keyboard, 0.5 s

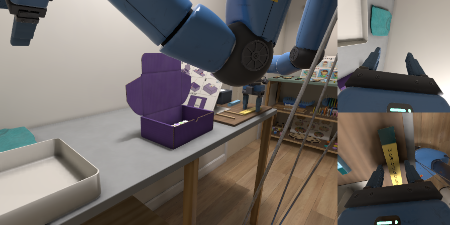R 428 279 1045, 0 100 -1, 66 -1 -75, 58. L -290 -53 423, -62 54 56, -40 -84 37, 70. Base. Camera 311, 0 28 96, 100 0 0

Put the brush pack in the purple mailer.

R> f6 s1 x40
